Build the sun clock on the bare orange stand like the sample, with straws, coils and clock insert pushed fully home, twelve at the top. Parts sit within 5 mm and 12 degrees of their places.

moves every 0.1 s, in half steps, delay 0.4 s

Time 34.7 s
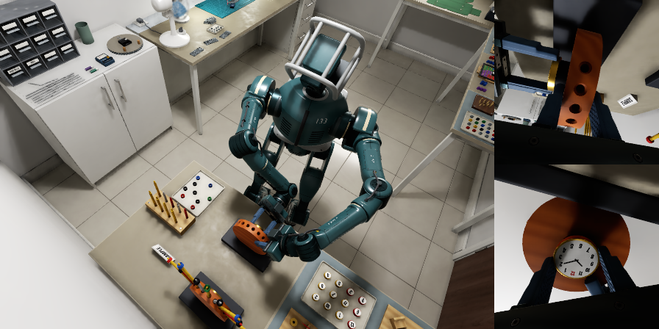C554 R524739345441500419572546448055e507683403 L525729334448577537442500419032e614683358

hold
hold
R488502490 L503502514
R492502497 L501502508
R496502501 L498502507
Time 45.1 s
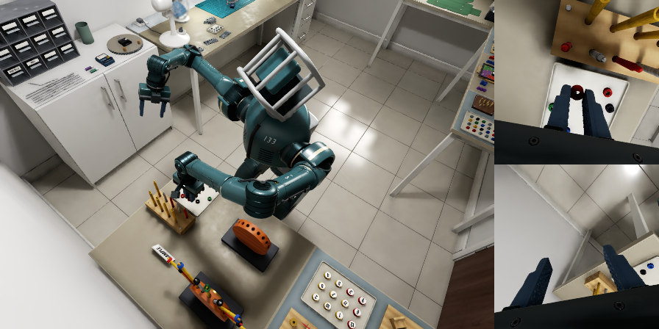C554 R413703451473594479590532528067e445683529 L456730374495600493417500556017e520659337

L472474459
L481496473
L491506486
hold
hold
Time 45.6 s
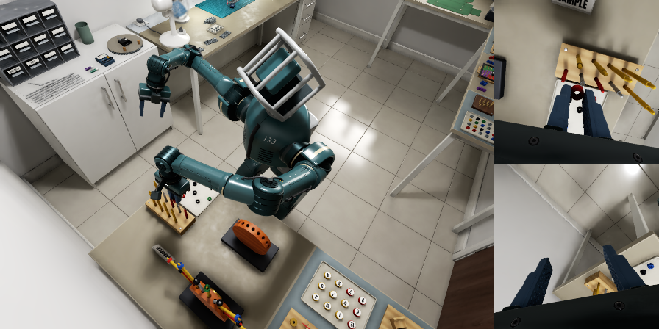C554 R413703451473594479590532528067e445683529 L447714361496600493417500556017e520657338

hold
L499514498
L499526496
L500530496e500506496
L501526497
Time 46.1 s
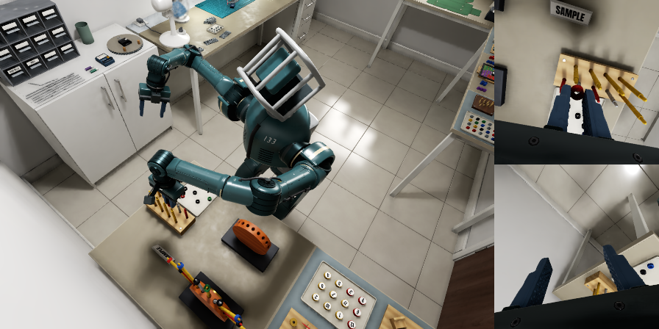C554 R413703451473594479590532528067e445683529 L446715358495600493417500556017e520658338

L501520502
L500520500
L500522500
L500524500
L500524500
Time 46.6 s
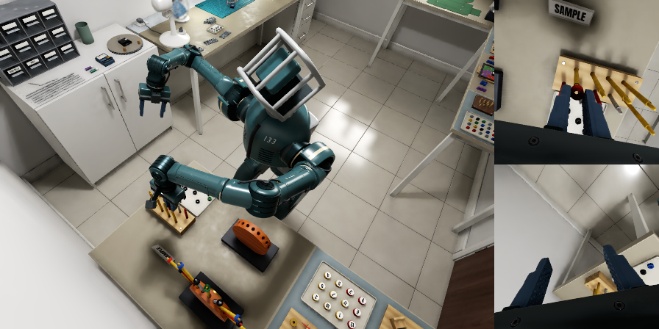C554 R413703451473594479590532528067e445683529 L446721357495600492417500556017e520660337

L500520500
L500514500
hold
hold
L500482500
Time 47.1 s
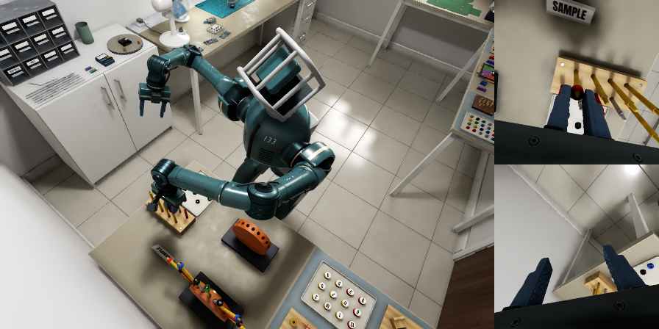C554 R413703451473594479590532528067e445683529 L446725358495600492417500556017e519662336

L502450499
L504414499501500502500
L513408495503500503500
L542436482508498510500e558468467
L573478468514496514500e596484431
L589502459517496517500e616504417
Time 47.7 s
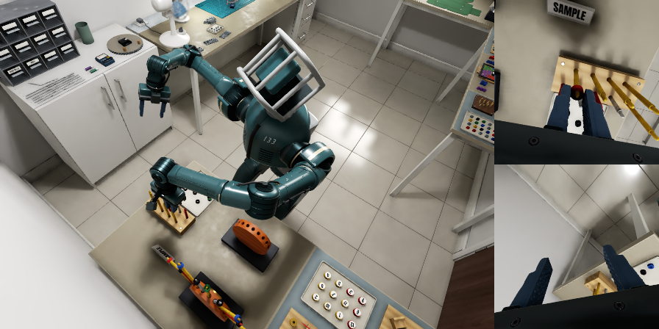C554 R413703451473594479590532528067e445683529 L446716357495600493417500556017e520659337

L592508461517496517500e623518423
L589508459517496517500e627528434
L589502458518496519500e633538445
L589496453521496522500e639548455
L587488452521494522500
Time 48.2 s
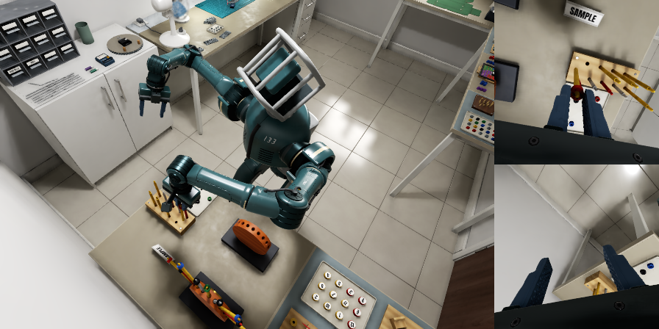C554 R413703451473594479590532528067e445683529 L464708349482598504417483553017e545656322

L583482449523494521500
L581476448524494523500
L577472445522494524500
L577468445522494524500
L575468445524494523500
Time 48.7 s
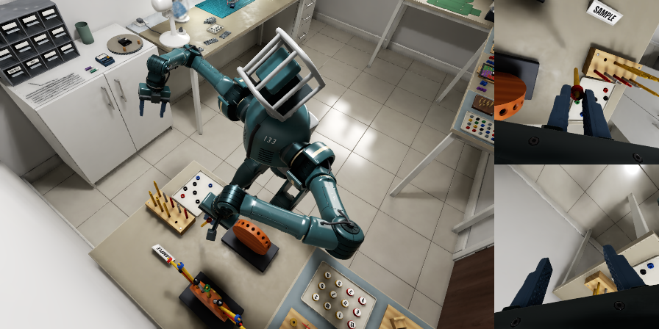C554 R413703451473594479590532528067e445683529 L485707339464591518420460544017e582669312

L579468444525494525500
L582474445523494526500
L586482450523494526500
L588496456521496522500
L590508461520496520500e553554548
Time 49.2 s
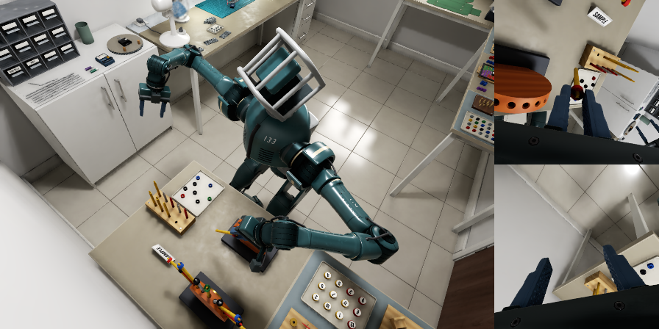C554 R413703451473594479590532528067e445683529 L509698323441573534432432527017e610686318

L591522469518496519500
L588534477515496518500
L586546484514498514500
L584554489511498511500
L583560494510498509500
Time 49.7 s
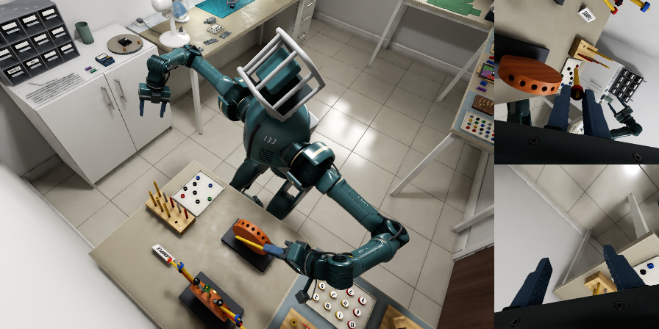C554 R413703451473594479590532528067e445683529 L533698311426552543447416510017e627701332

L582560496510498509500e524538553
L572556498507498508500
L558550499507498508500
L527538509
L499528515503500501500
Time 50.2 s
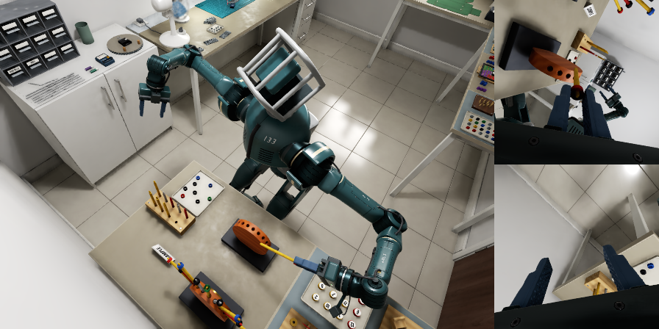C554 R413703451473594479590532528067e445683529 L556712309419538545457410499017e636712348

L490514512
hold
L498500501
hold
L497500499
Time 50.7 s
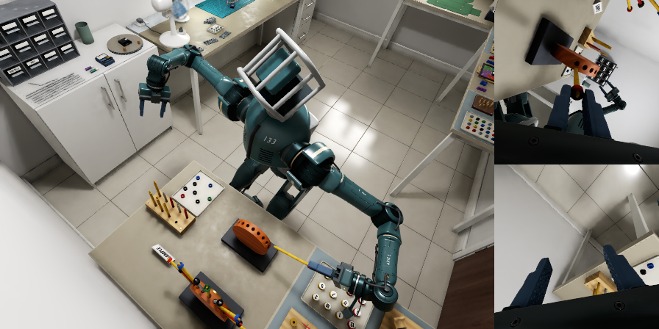C554 R413703451473594479590532528067e445683529 L563721311418533546461408496017e638716354

L492500490
L487500483
L485502489
L487504501
L490504506
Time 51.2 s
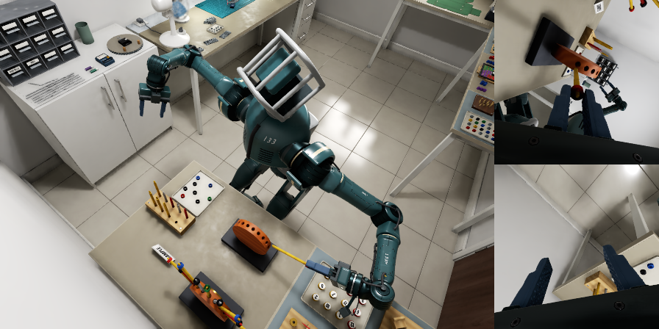C554 R413703451473594479590532528067e445683529 L562722311418533546460408496017e638715353

L490504508
L486506509
L483506513
L480508516
L479508517
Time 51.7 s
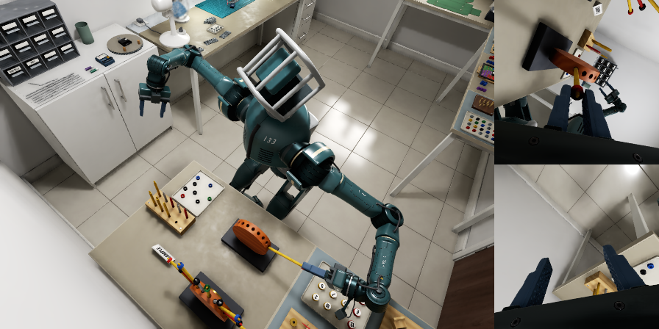C554 R413703451473594479590532528067e445683529 L559722310418533546460408496017e637715352

L482508513e498512505
L485506510e497510503
L488504509
L492504507
hold
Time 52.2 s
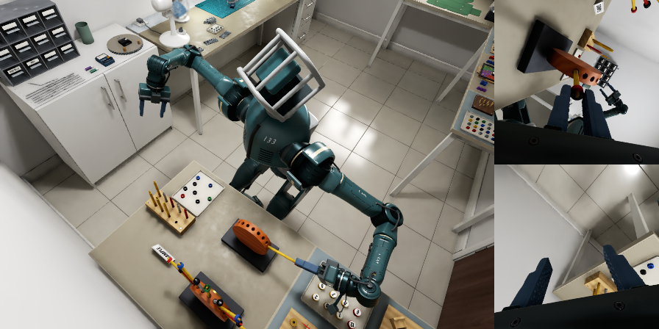C554 R413703451473594479590532528067e445683529 L553725314418533546460408496017e637716353

L491502505
hold
hold
L494502507500502500517
hold
L498500501
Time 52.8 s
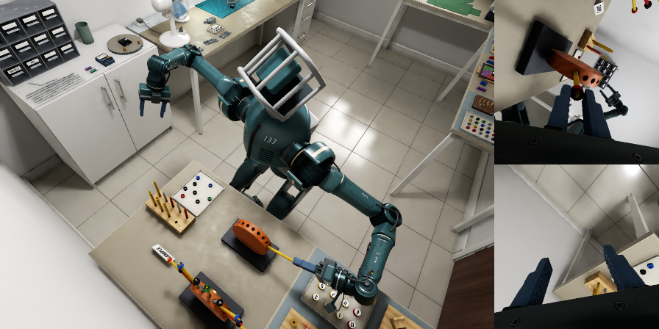C554 R413703451473594479590532528067e445683529 L553725314417533545461408496017e637716353

L505498496
L513494489
L524488484
L540482487499500496500
L547476499493502492497
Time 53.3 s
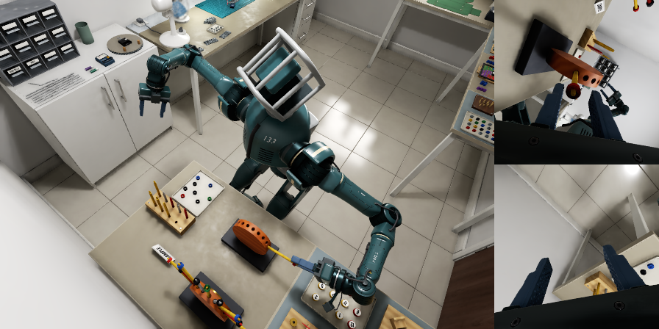C554 R413703451473594479590532528067e445683529 L552725315418533546461408496034e637716353

L528478541485504484500
L502482578483506477496
L479488596479508474500e515498533
L465492593479508474500e505496513
L446496583480508476500
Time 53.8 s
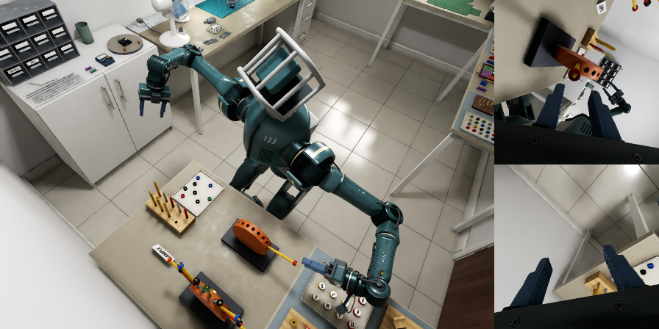C554 R413703451473594479590532528067e445683529 L561720316421541545455411501031e639715356

L433498571483508477500
L422500560483506479500
L417502551484506480500
L412502544485506482500
L407504542487506482500
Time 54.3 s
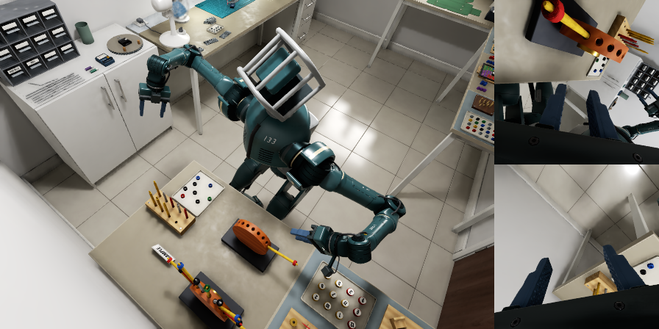C554 R413703451473594479590532528067e445683529 L549718338436566540436426520028e641711357

L405504538487504483500
L407504536485504484500
L407504536485504484500
L405504536485504484500e346428422
L405508536485504484500
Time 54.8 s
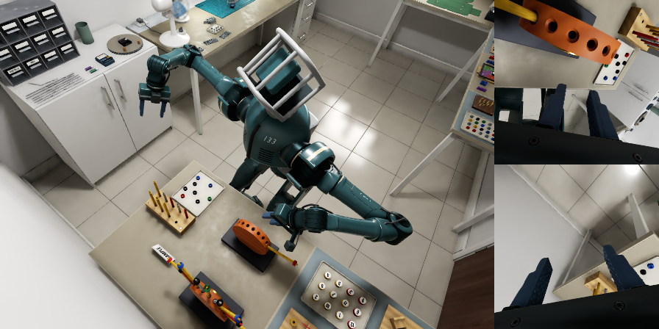C554 R413703451473594479590532528067e445683529 L523719351453582532425443534028e625695329

L405510538485504482500
L408516539487504482500
L411520541485504482500e339452506
L414526544485506482500e347456524
L415530547484506480500
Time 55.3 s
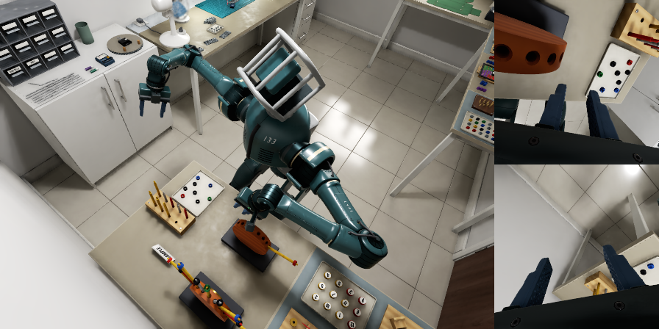C554 R413703451473594479590532528067e445683529 L498721362469592523419462544028e585678310

L420538548484504480500
L425544550484504480500
L429548549485506482500
L432550547485506484500
L447558540488504485500
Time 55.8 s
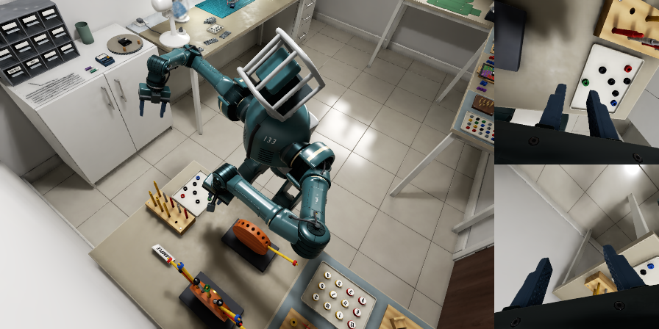C554 R413703451473594479590532528067e445683529 L476730374487599511416483552028e544668317

L465562526492502490500e441524546
L481556512e469520525
L493546503
L499526498
hold
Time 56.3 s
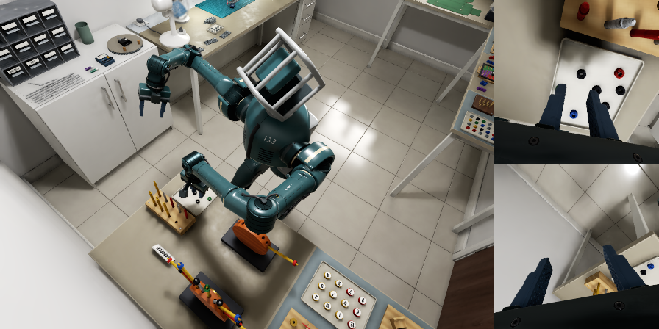C554 R413703451473594479590532528067e445683529 L463743384500600501417500556028e517672333

L500500500498500501500
L500500500
hold
L500502500
L500514500
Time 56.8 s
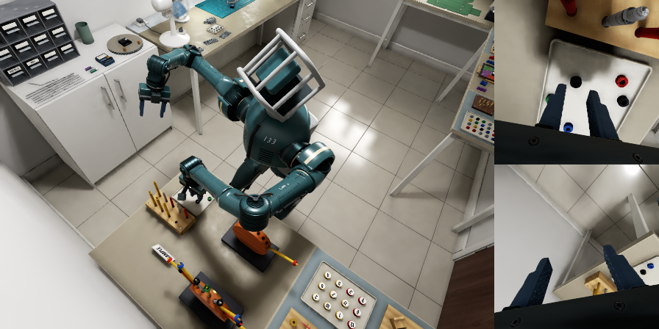C554 R413703451473594479590532528067e445683529 L462749384500600500417500556028e515675334

L500528500
L500534500
L500532500
L500526500
L500520500500500500497
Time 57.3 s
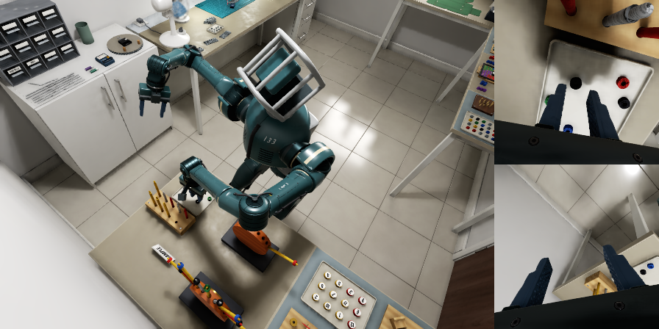C554 R413703451473594479590532528067e445683529 L462753384500600500417500556028e515676334

L500512500
L500506500
hold
hold
L500500500500500500488
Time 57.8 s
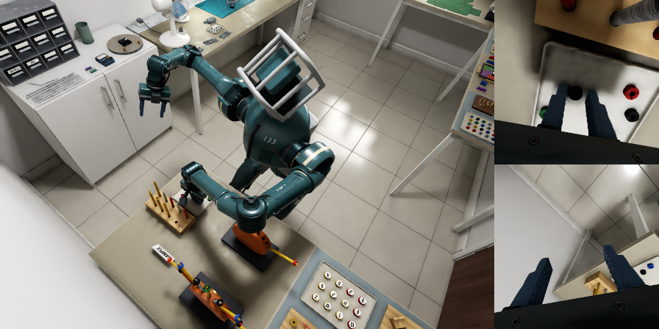C554 R413703451473594479590532528067e445683529 L462759384500600500417500556025e514680334

hold
hold
hold
L500500500500500500495
hold
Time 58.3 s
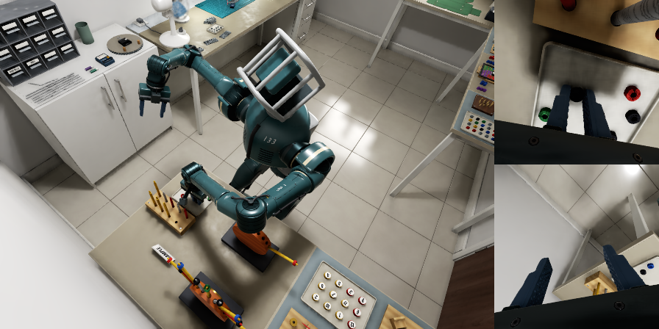C554 R413703451473594479590532528067e445683529 L462759384500600500417500556017e514680334

hold
L500474500
L499448498
L496426491
L493418481
L486418465
L481424450
L477434440
L476438438
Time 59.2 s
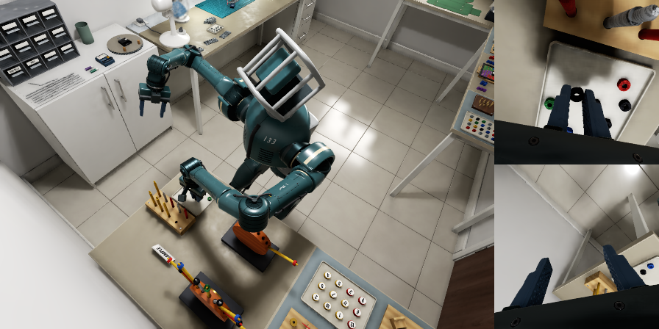C554 R413703451473594479590532528067e445683529 L462747383500600500417500556017e517673333

L480446443e515478494
L484456453e512482498
L486476465500500500500e506492498
L492500479
L496506489
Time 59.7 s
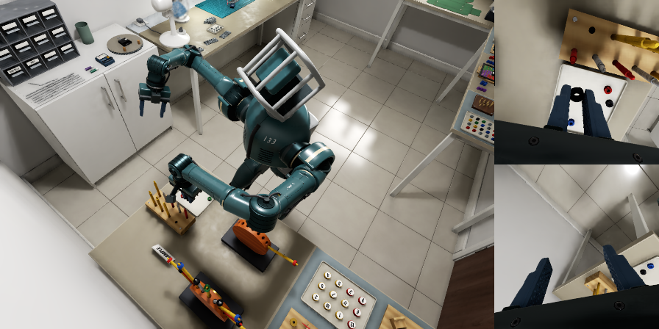C554 R413703451473594479590532528067e445683529 L456727368500600500417500556017e522668330

hold
hold
hold
L503514503
L505528502
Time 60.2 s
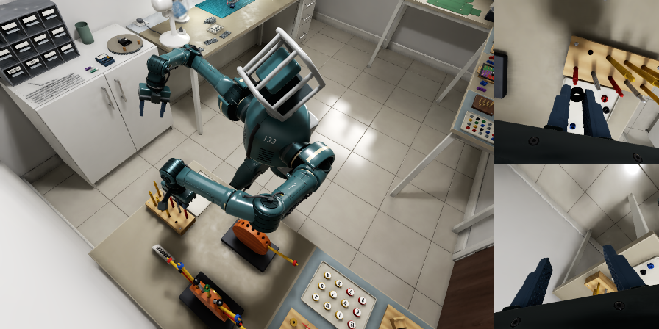C554 R413703451473594479590532528067e445683529 L455725362500600500417500556017e523667330

L503532501
L500524500
L501520502
L501520502
L500522500
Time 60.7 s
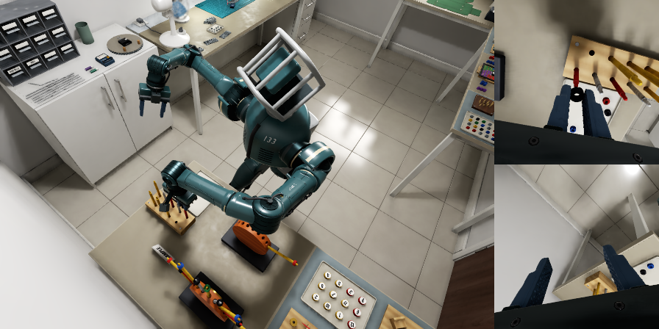C554 R413703451473594479590532528067e445683529 L455730362500600500417500556017e523669329

L499524498
L499524498
L500520500
hold
L502510499
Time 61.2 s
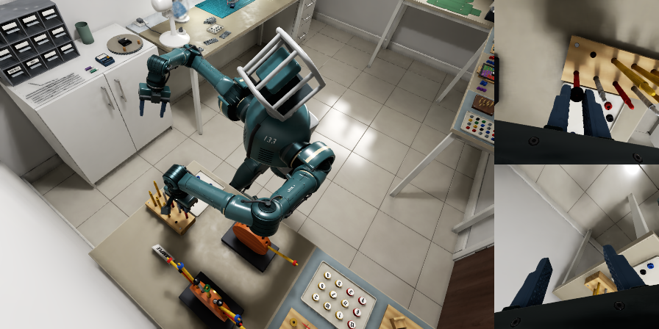C554 R413703451473594479590532528067e445683529 L455735363500600500417500556017e522671329

hold
hold
L500480500
L502446499
L504412499501500502500
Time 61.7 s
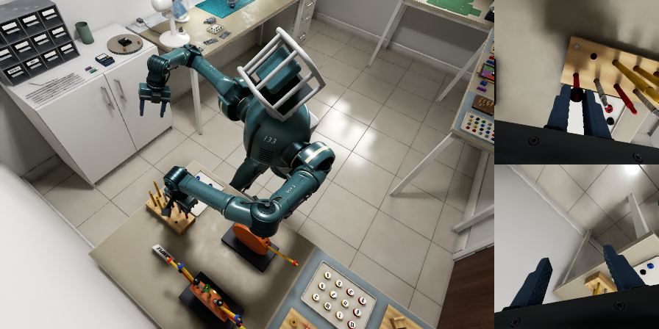C554 R413703451473594479590532528067e445683529 L455736362500600500417500556017e522672328

L515404494501500504500e527454498
L543430479508500510500e564468467
L573464461513502517500
L590486450516500520500
L590492450516500520500
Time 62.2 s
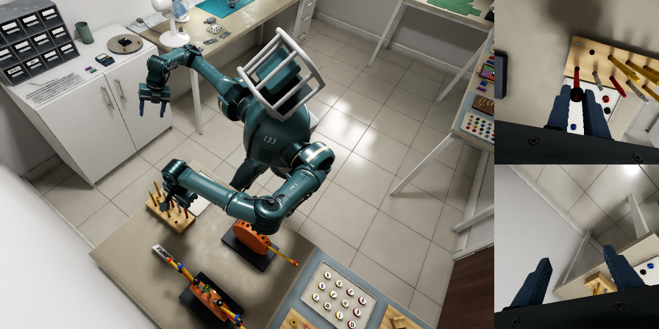C554 R413703451473594479590532528067e445683529 L456720362499600500417499556017e525665329

L587490447516500520500
L583486443514500520500e636534465
L581482437515500522500e640538479
L576478435514500520500e634540492
L575476433516500520500
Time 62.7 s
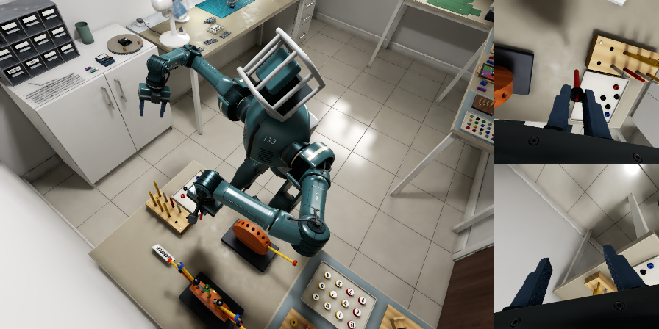C554 R413703451473594479590532528067e445683529 L478714350481597513420477555017e557669313

L572474432516500520500
L575478433514502520500
L578478434514500520500
L580482441514500520500
L587486447517500521500
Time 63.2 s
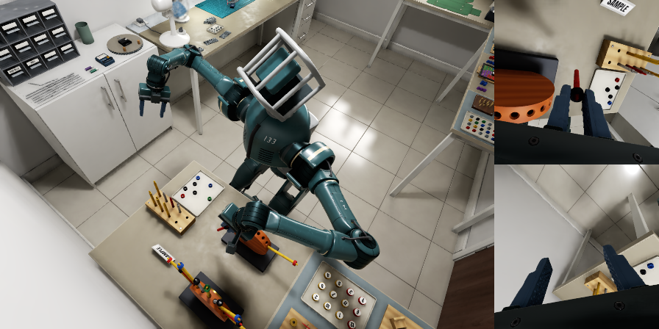C554 R413703451473594479590532528067e445683529 L499708333462589526426454550017e592680312

L593494458514500520500
L595504468514500520500
L597512480513502518500e571540563
L601516489513502518500e566544567
L593518497512500515500
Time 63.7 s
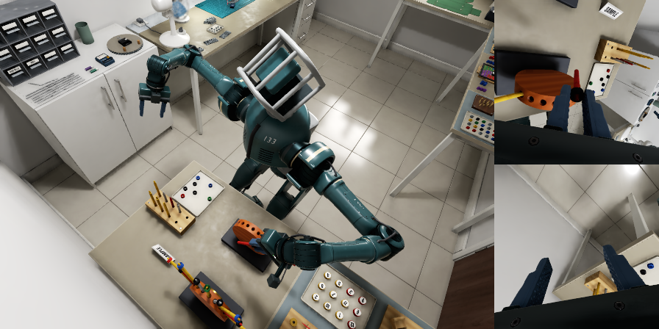C554 R413703451473594479590532528067e445683529 L525704317444574537439433542017e617691323

L577522500511500513500
L541526508507500508500
L509526514504500505500
L495516510
hold
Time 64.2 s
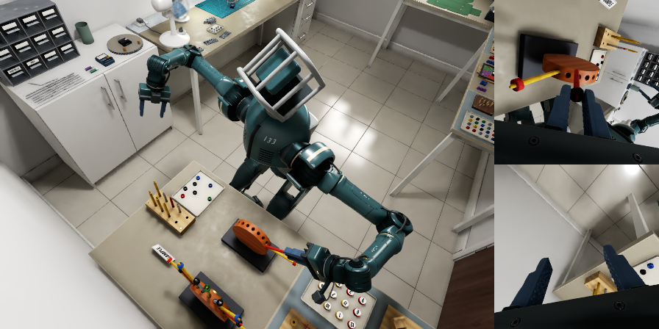C554 R413703451473594479590532528067e445683529 L547708315434561544449421534017e633701340

hold
L498500501
hold
L495502504
L490506508
L487510511
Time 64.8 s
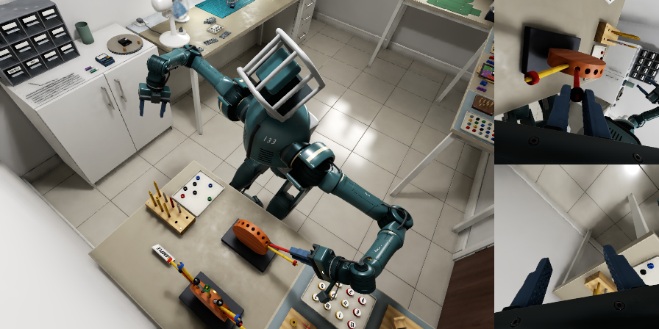C554 R413703451473594479590532528067e445683529 L548712317433559545451419533017e635702343

L487512511
L486512509
L485514510
L482516513
L482516513
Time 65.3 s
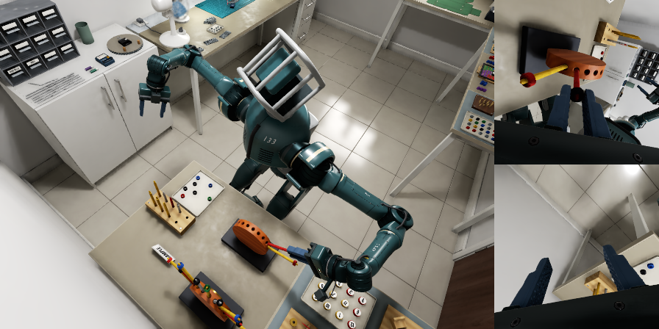C554 R413703451473594479590532528067e445683529 L546713319433559545451419533017e636702343

L483514513
L486512509
L491508505
L495506504
hold
